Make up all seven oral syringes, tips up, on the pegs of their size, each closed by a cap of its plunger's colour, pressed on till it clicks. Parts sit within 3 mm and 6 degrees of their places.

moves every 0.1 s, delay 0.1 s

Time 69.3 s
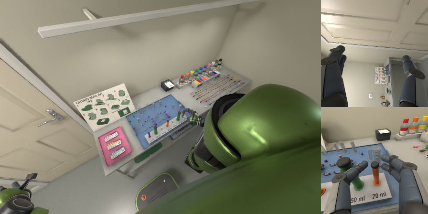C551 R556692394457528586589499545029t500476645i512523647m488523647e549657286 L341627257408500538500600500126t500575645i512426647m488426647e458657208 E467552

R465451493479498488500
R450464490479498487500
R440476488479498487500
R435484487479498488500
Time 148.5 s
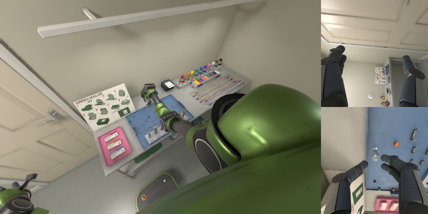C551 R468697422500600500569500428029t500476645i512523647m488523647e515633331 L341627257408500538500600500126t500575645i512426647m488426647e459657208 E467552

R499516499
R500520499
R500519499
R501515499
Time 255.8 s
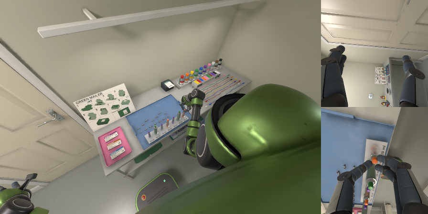C551 R554689394503600499575497434008t500486645i512515648m488508645e547653301 L341627257408500538500600500126t500575645i512426647m488426647e458657208 E467552

Ri500501499m500506501
hold
Rm500502501
R500494499
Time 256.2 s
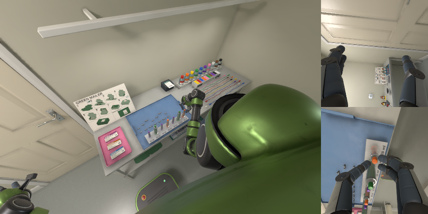C551 R554689394503600499575497434016t500483645i512517647m488515646e547653301 L341627257408500538500600500126t500575645i512426647m488426647e458657208 E467552

R501489498
R502485498
R504486497499500499500
R508490496498500499500
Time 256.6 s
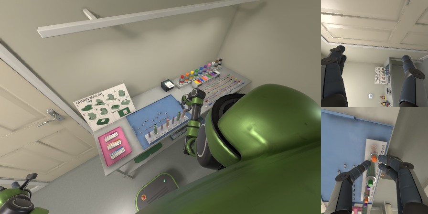C551 R554687394503600499575497434016t500483645i512517647m488516647e547653302 L341627257408500538500600500126t500575645i512426647m488426647e458657208 E467552

R511495494497500498500
R511499495497500498500
R508503496
R504507498
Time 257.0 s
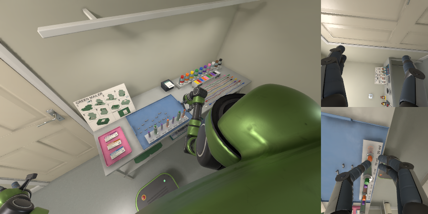C551 R557685393505600497575494434016t500483645i512517647m488516647e548653303 L341627257408500538500600500126t500575645i512426647m488426647e458657208 E467552

R500511499
R498513500
R498516500t500498501
R499517500499500500500
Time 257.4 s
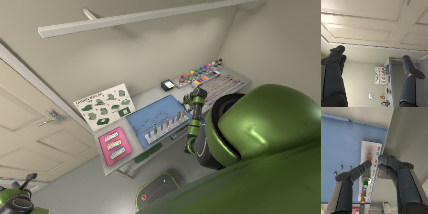C551 R558686393505600496575494434014t500486644i512517647m488516647e548653303 L341627257408500538500600500126t500575645i512426647m488426647e459657208 E467552

R500517500t500494503
R500516499t500491504
Rt500489505
Rt500486506
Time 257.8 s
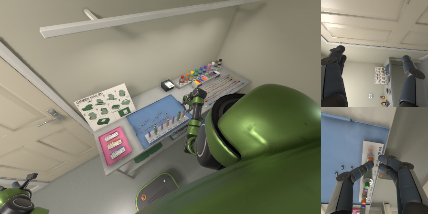C551 R558688395505600497575495434009t500490641i512517647m488516647e549653305 L341628258408500538500600500126t500575645i512426647m488426647e459657209 E467552

Rt500485507
Rt500483507
Rt500481508
Rt500479507i500502500m500502500
R501505498t500471507i500506500m500507500
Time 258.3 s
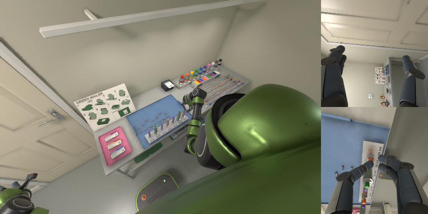C551 R558687395505600497575495434010t500489642i512517647m488516647e549653305 L341628258408500538500600500126t500575645i512426647m488426647e459657210 E467552

R501492498t500469506i500506500
R500479497t500470505
R499467497t500484501
R498458490t500509498
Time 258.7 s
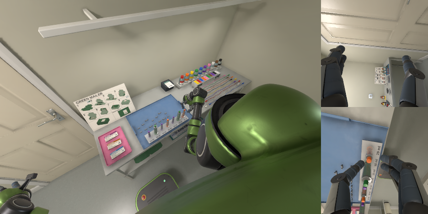C551 R557685393505600496575494434042t500463649i512522647m488522647e548652304 L341627257408500538500600500126t500575645i512426647m488426647e458657209 E467552

R498460480t500516497
R497471477t500514498
R498483480
R498493487t500503499
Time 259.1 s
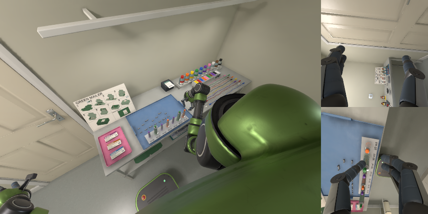C551 R557673389505600496575493434033t500473646i512523647m488523647e548652304 L341627257408500538500600500126t500575645i512426647m488426647e459657208 E467552

hold
hold
hold
hold
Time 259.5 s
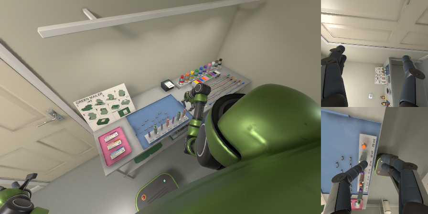C551 R556671386505600495575493434030t500476645i512523647m488523647e548653302 L341627257408500538500600500126t500575645i512426647m488426647e458657208 E467552

hold
hold
hold
hold
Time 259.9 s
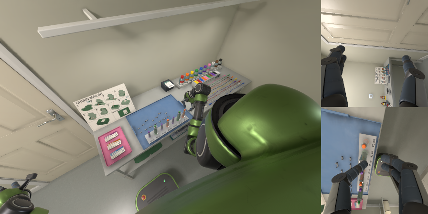C551 R556671386505600495575493434030t500476645i512523647m488523647e548653302 L341627257408500538500600500126t500575645i512426647m488426647e458657208 E467552

hold
hold
hold
hold
